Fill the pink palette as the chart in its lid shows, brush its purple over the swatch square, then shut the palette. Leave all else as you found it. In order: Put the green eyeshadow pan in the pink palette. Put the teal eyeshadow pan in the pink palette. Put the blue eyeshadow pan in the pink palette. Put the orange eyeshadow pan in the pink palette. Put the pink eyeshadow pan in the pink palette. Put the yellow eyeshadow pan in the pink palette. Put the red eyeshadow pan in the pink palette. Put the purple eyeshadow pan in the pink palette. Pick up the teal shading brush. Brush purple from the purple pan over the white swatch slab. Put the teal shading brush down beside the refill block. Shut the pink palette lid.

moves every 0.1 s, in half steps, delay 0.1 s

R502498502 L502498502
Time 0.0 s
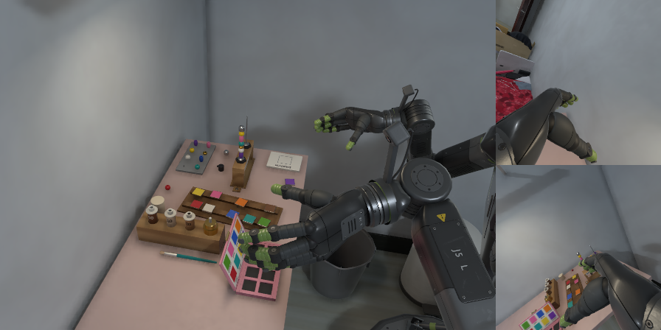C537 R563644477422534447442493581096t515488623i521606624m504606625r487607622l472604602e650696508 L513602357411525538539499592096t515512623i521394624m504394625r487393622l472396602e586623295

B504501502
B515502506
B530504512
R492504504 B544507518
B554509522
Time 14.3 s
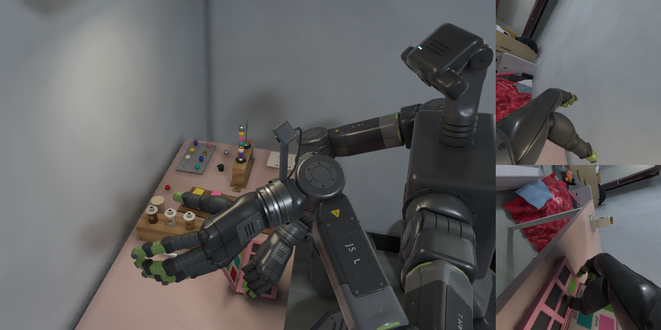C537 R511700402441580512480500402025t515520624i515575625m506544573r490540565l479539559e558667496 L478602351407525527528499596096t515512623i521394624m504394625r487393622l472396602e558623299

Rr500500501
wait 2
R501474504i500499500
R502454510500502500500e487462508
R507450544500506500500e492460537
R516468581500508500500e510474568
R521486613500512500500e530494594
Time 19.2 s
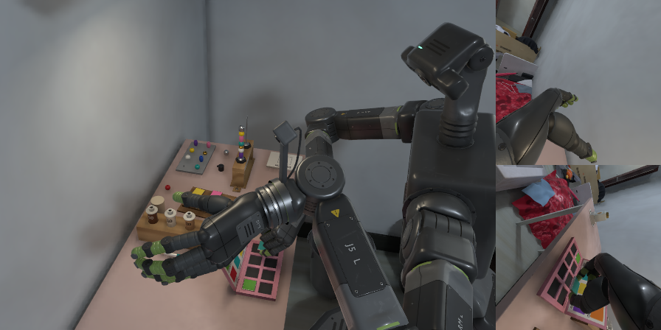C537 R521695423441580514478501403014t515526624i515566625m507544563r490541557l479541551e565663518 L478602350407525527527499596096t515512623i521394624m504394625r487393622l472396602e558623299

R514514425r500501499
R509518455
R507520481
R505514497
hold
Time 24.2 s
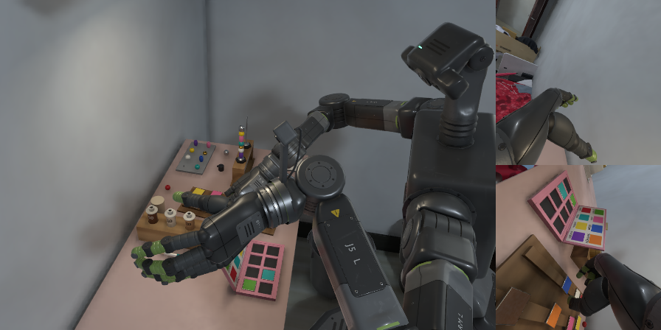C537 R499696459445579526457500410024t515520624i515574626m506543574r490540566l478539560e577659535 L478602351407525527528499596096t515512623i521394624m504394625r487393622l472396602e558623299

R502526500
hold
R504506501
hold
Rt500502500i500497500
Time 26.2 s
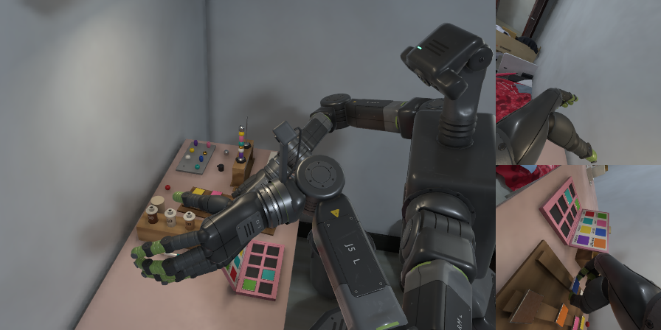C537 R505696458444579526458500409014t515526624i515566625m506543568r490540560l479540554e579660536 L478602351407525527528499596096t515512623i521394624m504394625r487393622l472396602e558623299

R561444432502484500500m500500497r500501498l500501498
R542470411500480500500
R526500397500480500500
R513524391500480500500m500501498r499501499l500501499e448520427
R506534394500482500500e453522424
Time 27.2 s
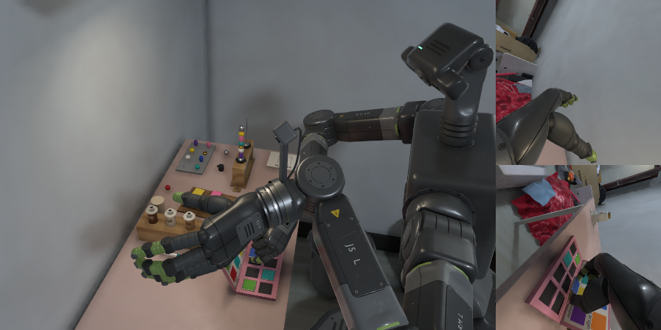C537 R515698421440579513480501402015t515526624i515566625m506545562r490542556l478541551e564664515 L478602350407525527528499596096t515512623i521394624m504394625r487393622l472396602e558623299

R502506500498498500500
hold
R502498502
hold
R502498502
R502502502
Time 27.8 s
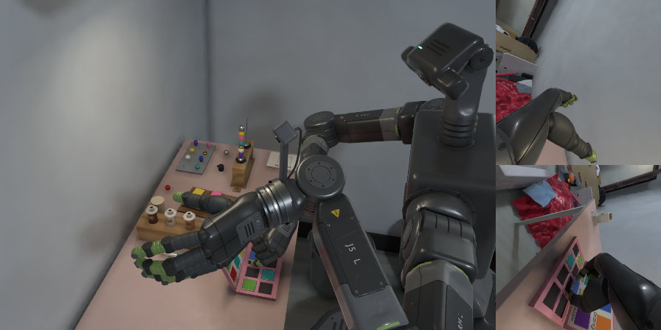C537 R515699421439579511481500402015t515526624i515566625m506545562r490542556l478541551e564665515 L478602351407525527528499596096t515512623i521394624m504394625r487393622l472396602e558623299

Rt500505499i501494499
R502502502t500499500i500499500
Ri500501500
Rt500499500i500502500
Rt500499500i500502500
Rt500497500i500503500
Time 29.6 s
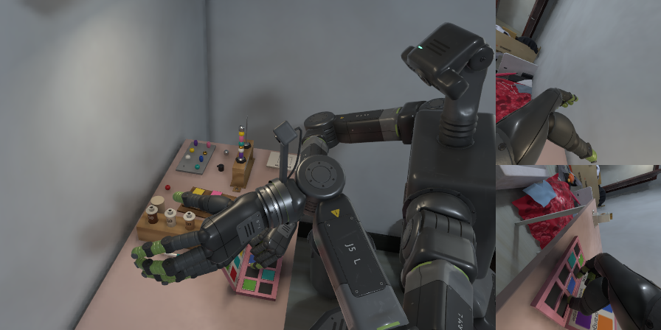C537 R515699421440579511481500402023t515520624i515574625m506543574r490540566l479539559e565665516 L478602351407525527528499596096t515512623i521394624m504394625r487393622l472396602e558623299

R509460558500502500500
R513464585500506500500
R514476605500512500500
R513486613500518500500
R499498611500522500500
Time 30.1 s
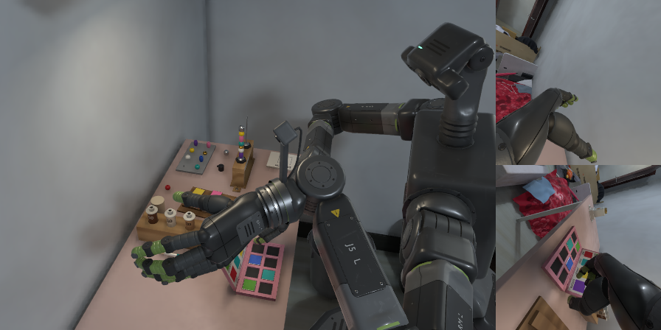C537 R517693438440579514477500403023t515520624i515574625m506543574r490540566l479539559e571661528 L478602351407525527528499596096t515512623i521394624m504394625r487393622l472396602e558623299

R481502610502526500500e554484559
R460500605500526500500
R448496601500524500500
R448498589500518500500
R454502574502514500500
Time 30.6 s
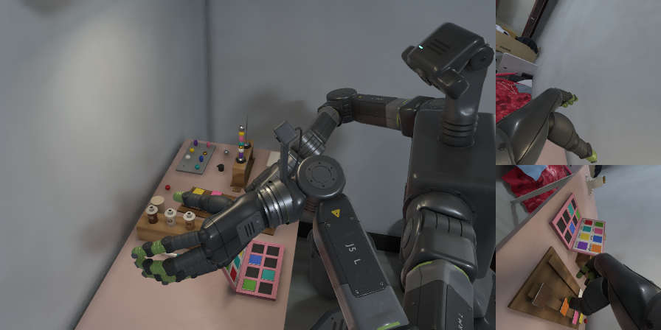C537 R511693463444579525459500409023t515520624i515574625m506543574r490540566l479539559e583657541 L478602351407525527528499596096t515512623i521394624m504394625r487393622l472396602e558623299

R470506550
R484508528
R496508514
hold
hold
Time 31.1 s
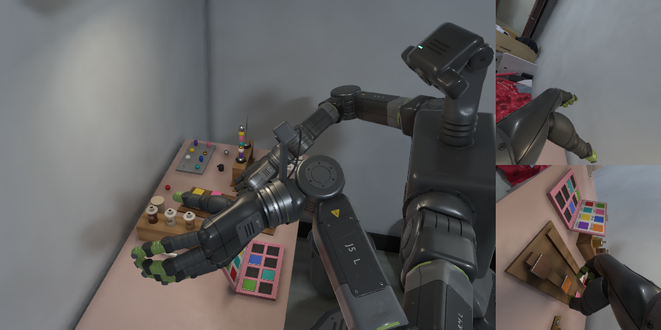C537 R505695472445579528455500411023t515520624i515574625m506543574r490540566l479539559e587656544 L478602351407525527528499596096t515512623i521394624m504394625r487393622l472396602e558623299

hold
R502508500
R502520498
R502528498
R502526500
R502516502
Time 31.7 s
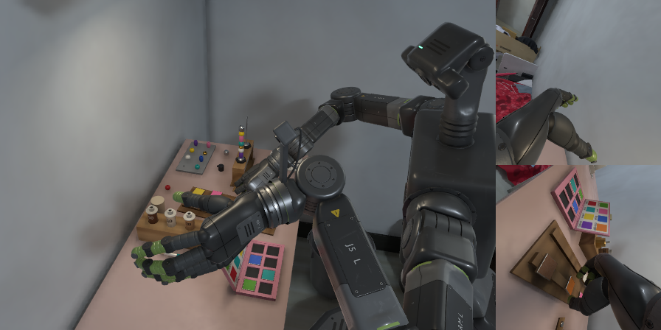C537 R505698472445579529455501411023t515520624i515574625m506543574r490540566l479539559e587658543 L478602351407525527528499596096t515512623i521394624m504394625r487393622l472396602e558623299

hold
hold
R502498500t500503500i500497500
Rt500508500i500492500
Rt500502500i500498500
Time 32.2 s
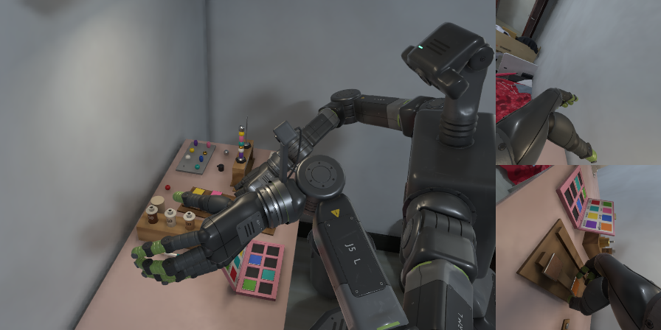C537 R505700472445579528455500411021t515522624i515572625m506543574r490540566l479539559e588659543 L478602351407525527528499596096t515512623i521394624m504394625r487393622l472396602e558623299

R502498500498500500500t501506499i501494499m500500499r500501499l500500499
Rt500501500i500498500m500501500r500501500l500500501
Rt500505499i500494499m500500499l501500500
Rt501509498i501490498m500500497r500500497l501500498
Rt501511497i501489497
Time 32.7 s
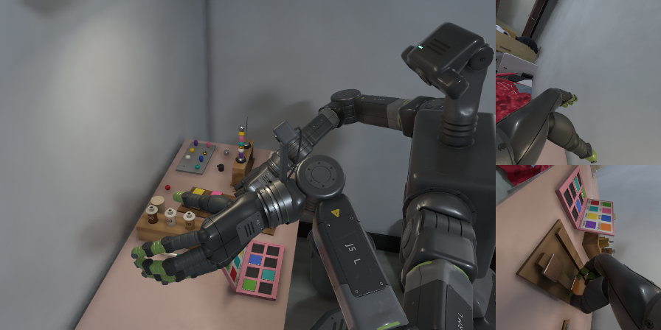C537 R505700472445579528455500411015t515526624i515568625m507544573r490541565l479539559e588659543 L478602351407525527528499596096t515512623i521394624m504394625r487393622l472396602e558623299

R502494500m500500497
R505482491t501511498i501489498m500500497r500500497l500500498
R512468476m500500497l500500498
R527464445m500500497r500500497l500500498
R540468421500498500500i502489497m500500497r500500497l500501498
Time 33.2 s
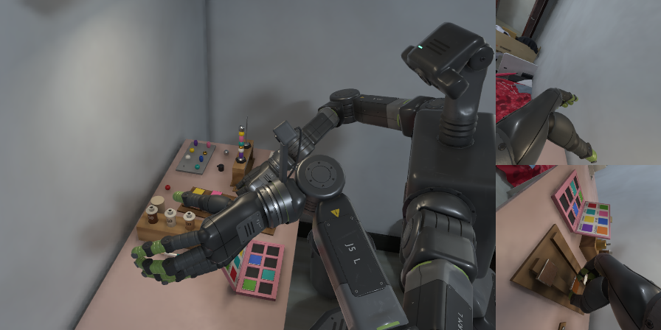C537 R506697469445579528454500411014t515527624i515567626m507544568r490540561l479540555e587659542 L478602351407525527528499596096t515512623i521394624m504394625r487393622l472396602e558623299

R553474403500486500500e455504463
R556478399500474500500m500500497r500501497l500501498e457498465
R544488396500462500500e453494460
R527500393500460500500m500501498l500501498e451500452
R512514399500470500500r499501499
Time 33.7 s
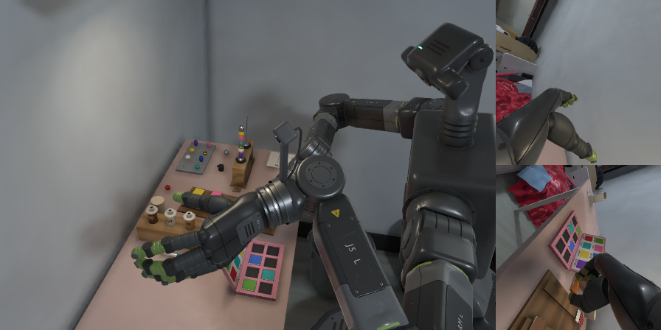C537 R517693443441579516474500403014t515526624i516566625m507544564r490541557l478541552e574659532 L478602351407525527528499596096t515512623i521394624m504394625r487393622l472396602e558623299

R505522414500484500500
R505528444
R504526474
R503518494
hold
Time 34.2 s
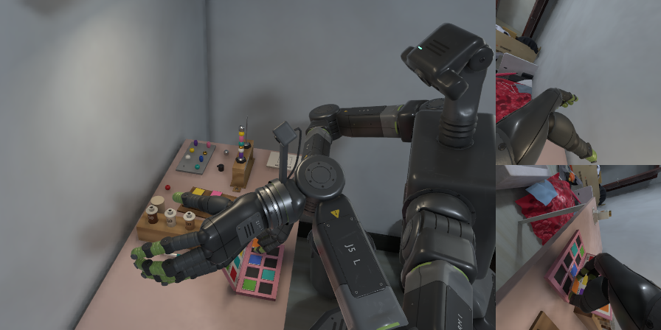C537 R517698430440579512481501402014t515526624i516566625m507545563r490542556l478542551e569663524 L478602350407525527528499596096t515512623i521394624m504394625r487393622l472396602e558623299

hold
hold
R502500502
R502504502500502502500t501508498i501492498m500500499r500501500
Rt500503499i500497499m500500499
R502502502500502500500t500499500i500501500m500500501r500499500
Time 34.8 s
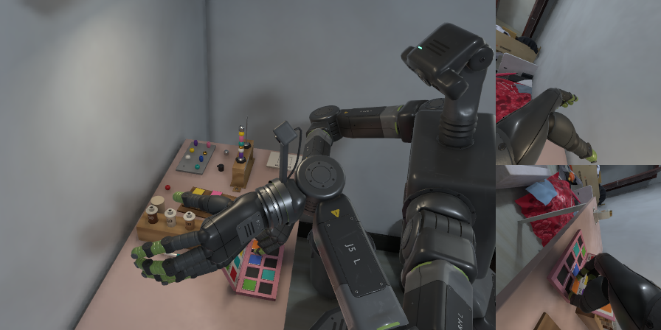C537 R517700430439579512480500402014t515526624i516567625m507545563r490542556l478542551e570665524 L478602351407525527528499596096t515512623i521394624m504394625r487393622l472396602e558623299

Rt500499500i500501500m500500501r500499500
Rt500498500i500502500
Rt500497500i500502500
Rt500494500i500505500m500500501r500500501l500499501
Rt501495500i500506500m500499505r500499502l500499504
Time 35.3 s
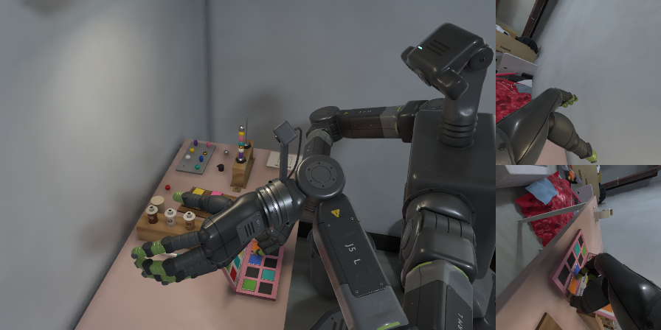C537 R517700431440579513479500402019t514523624i515569625m507545564r490541556l478542551e570665523 L478602351407525527528499596096t515512623i521394624m504394625r487393622l472396602e558623299

Rt501497500i500506500m500500506r500499506l500499503
Rm500500506r500499504l501499506
Ri499500500m500500506r500500503l501499504
Ri500499500r500500502l501499504
Rr500500502
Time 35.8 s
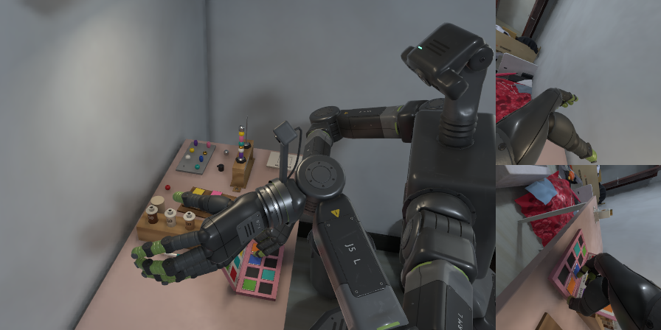C537 R517700431440579513479500402025t515519624i515575625m507544572r490540562l478540558e570665523 L478602351407525527528499596096t515512623i521394624m504394625r487393622l472396602e558623299

Rr500500502
Rr500500502
Rr500500502
Rr500500502
hold
R502486500
R502466502
R500446516500502500500
R497436544500506500500
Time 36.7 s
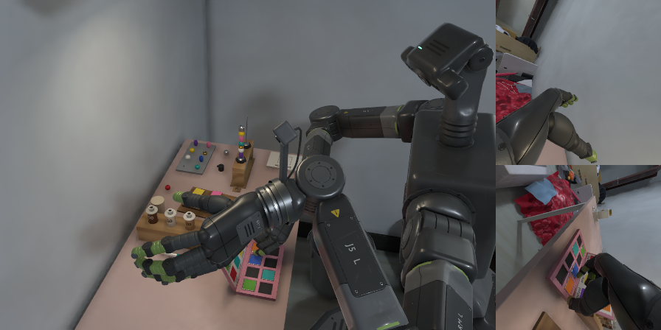C537 R517698431440579513479500402025t515519624i515574625m507544574r490540566l479539559e569664524 L478602351407525527528499596096t515512623i521394624m504394625r487393622l472396602e558623299

R494444576500510502500
R490466602500512502500
R481490612500516500500
R467504612500518500500e555480561
R448508603500518502500
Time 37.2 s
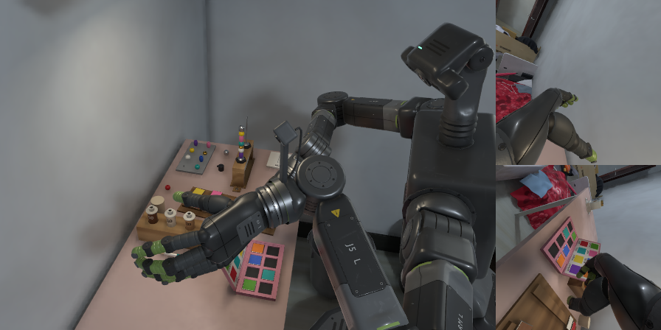C537 R515688448440578517472500404025t515519624i515574625m507544574r490540566l479539559e576657536 L478602351407525527528499596096t515512623i521394624m504394625r487393622l472396602e558623299

R431512595502518502500
R418512585502518502500
R411512577500518500500
R414512570500514500500
R422512561500512502500
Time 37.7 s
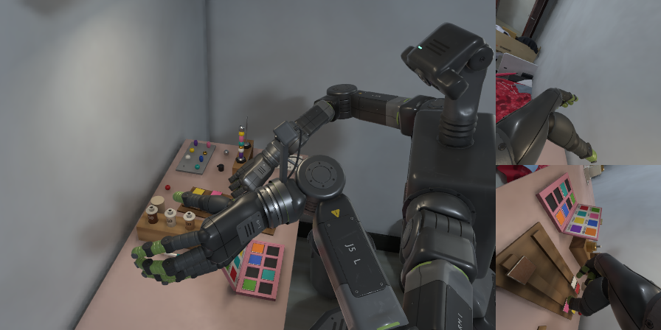C537 R499691470443578526458500409025t515519624i515574625m507544574r490540566l479539559e582654541 L478602351407525527528499596096t515512623i521394624m504394625r487393622l472396602e558623299

R440514545
R463516529500504502500
R484512514
hold
hold
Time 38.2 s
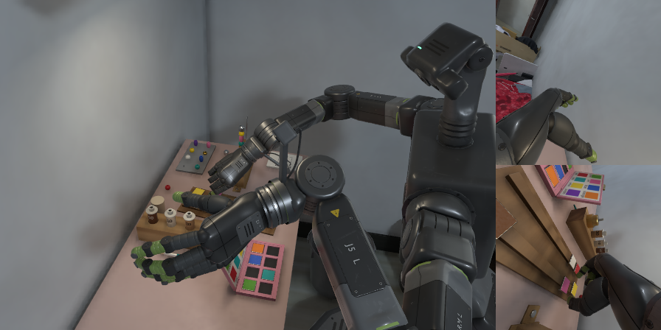C537 R486695480444578529453500411025t515519624i515574625m507544574r490540566l479539559e580654540 L478602351407525527528499596096t515512623i521394624m504394625r487393622l472396602e558623299

hold
R502510500
R502522500
R504530501
R504524501e500508498
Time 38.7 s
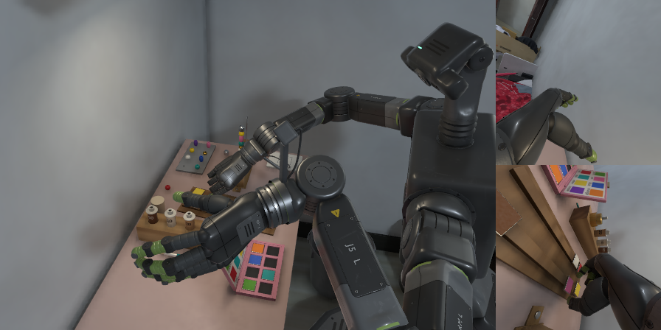C537 R486698480444578529453500412025t515519624i515574625m507544574r490540566l479539559e581656539 L478602351407525527528499596096t515512623i521394624m504394625r487393622l472396602e558623299

R502516500
hold
R502500500
Rt500502500i500497500
Rt500508500i500492500
Rt500502500i500499500
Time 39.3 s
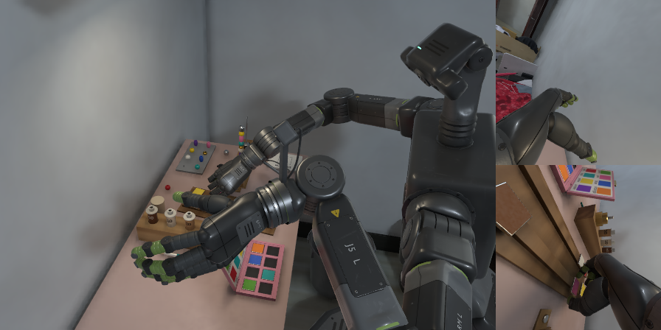C537 R486701480444578529453500412024t515520624i515574625m507544574r490540566l479539559e581656539 L478602351407525527528499596096t515512623i521394624m504394625r487393622l472396602e558623299

Rt500506499i500495499m500500499r500500499l500500499
Rt500502500i500496500m499500501r500501500l500500501
Rt500503500r500501500l500500501
Rt500499500i500499500m500500501
Rt500505499i500496499m500500499r500500499l500500499
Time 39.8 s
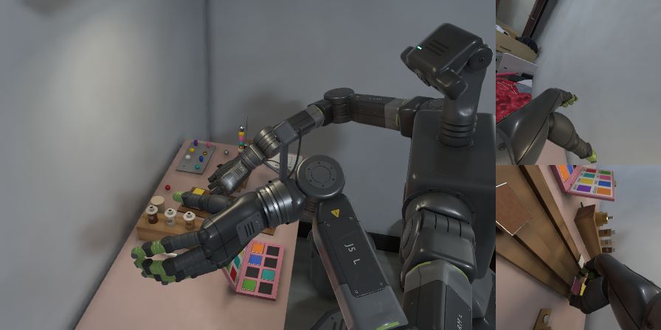C537 R486701480444578529453500412016t515525624i515568626m506544574r490541566l479539560e581657539 L478602351407525527528499596096t515512623i521394624m504394625r487393622l472396602e558623299

Rt500509498i501492498m500500497r500500497l501500497
Rt501511498i501491498
R502494500t501511498i502489497m500500497r500500497l501501497
R509480493m500500497r500500497l501500497
R519462483i501489497m500500497
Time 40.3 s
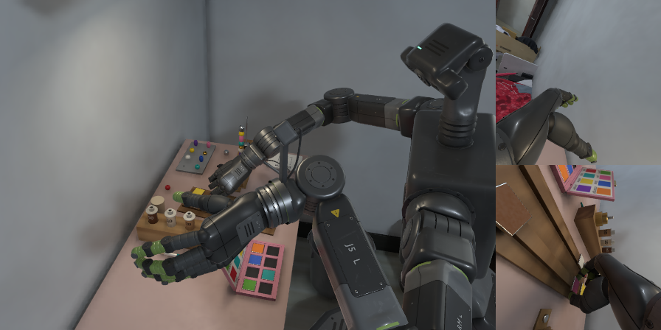C537 R487700479444578529453500412014t515526624i516567625m506544570r490541562l479540556e581656539 L478602351407525527528499596096t515512623i521394624m504394625r487393622l472396602e558623299

R541458458500496500500t501511497m500500497r500500497l500500498
R561464434500492500500m500500497l500500498
R580472417500490500500m500500497r500501497l500500498
R586476414500488500500
R592480415500488500500m500500497r500501498l500501498
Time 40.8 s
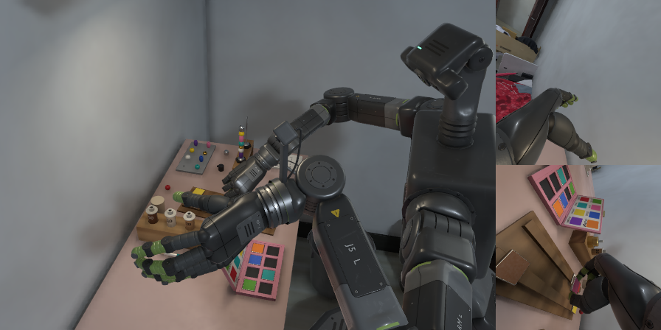C537 R500692464442578526459500409014t515526624i515567625m506544566r490541558l479539553e580656539 L478602351407525527528499596096t515512623i521394624m504394625r487393622l472396602e558624299

R592482415500486500500e483506481
R579486407500486500500m500501498r499501498
R560490398500486500500
R535502388500488498500m500501499r499501499l500501499
R516508383500488498500
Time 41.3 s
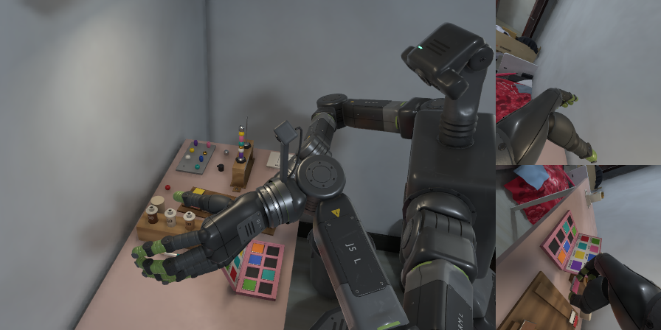C537 R515690444440577520468500405014t515526624i515567625m506545563r490542556l478541551e575659533 L478602351407525527528499596096t515512623i521394624m504394625r487393622l472396602e558623299

R498514380500488500500
R492516381500490500500
R492524392
R494530410
R497532443500498502500
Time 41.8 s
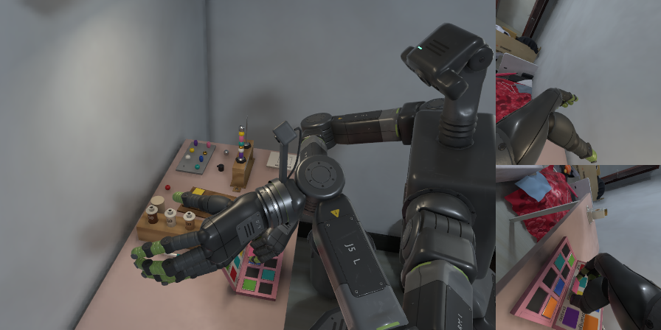C537 R514694417440578516475501403014t515526624i515567625m506545563r490542556l478541551e561664511 L478602350407525527527499596096t515512623i521394624m504394625r487393622l472396602e558623299

R500530474e498514473
R501518496
hold
hold
R502498500
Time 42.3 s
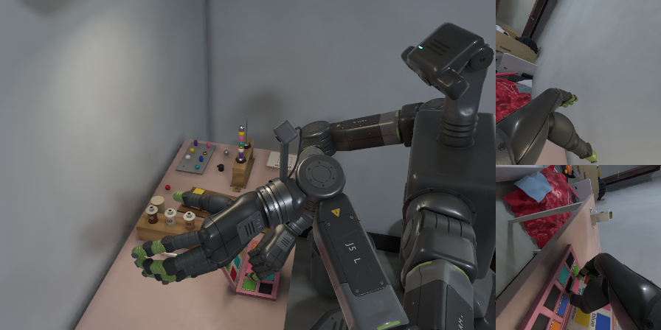C537 R513699411439578516475500403014t515526624i515567625m506545563r490542556l478541551e560667504 L478602351407525527528499596096t515512623i521394624m504394625r487393622l472396602e558623299

hold
R502498500500502500500
R502502502500506500500
R500502502t500505499i501494499
R500502502500504500500t501500500i500499500
Rt500499500i500501500
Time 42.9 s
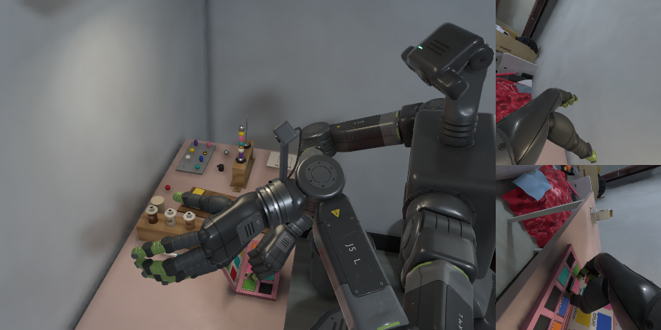C537 R513700411439578518473501404015t515526624i515567625m506545563r490542556l478541551e560668503 L478602351407525527528499596096t515512623i521394624m504394625r487393622l472396602e558623299

Rt500499500i500502500
Rt500498500i500502500
Rt500497500i500502500
Rt500494500i500504500m500499504r500500503l500500502
Ri500504500m500499506r500499504l500499503
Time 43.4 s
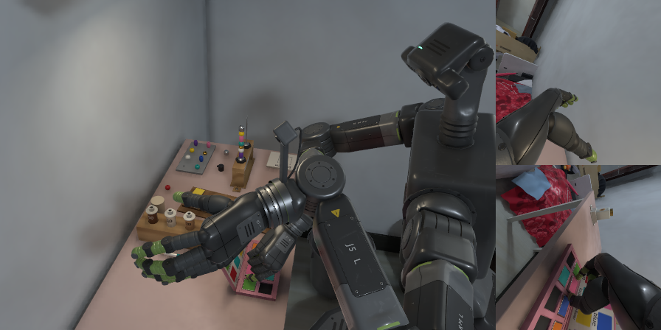C537 R513700411440578518472501404019t515524624i515570625m506545563r490542556l478541551e560668503 L478602351407525527528499596096t515512623i521394624m504394625r487393622l472396602e558623299

Rt500497500m500500506r500498507l501498506
Ri500502500m500500506l501499503
Rm500500505r500500504
Rm500499504r500500502l500500502
Rm500500502r500500502
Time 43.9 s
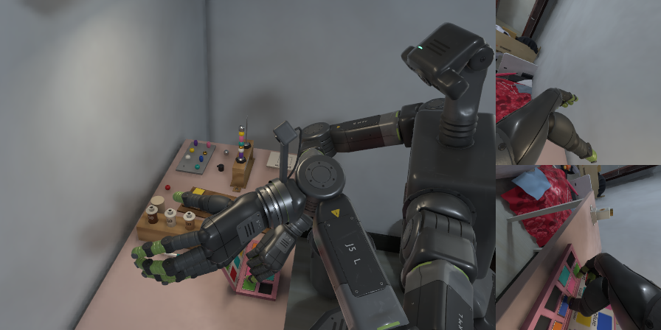C537 R513700411440578518472501404025t515519624i515574625m506544573r490541564l478540556e560668503 L478602351407525527528499596096t515512623i521394624m504394625r487393622l472396602e558623299

Rm500500502r500500502
Ri501500500m500500501r500500502l500500502
hold
Rl501500501
R504496503t500499500i500501500
R506480511
R510462526500502500500
R516452557500506500500
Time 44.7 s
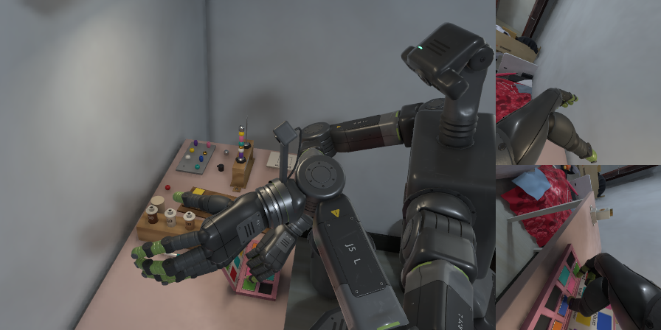C537 R513699412440578518472501404026t515519624i515575625m506544574r490541566l479540559e560668504 L478602350407525527528499596096t515512623i521394624m504394625r487393622l472396602e558623299

R523454587500512502500
R523462613500516502500
R520470620500518500500e543480592
R505484624500518500500e551480591
R491492624500520500500e556482585
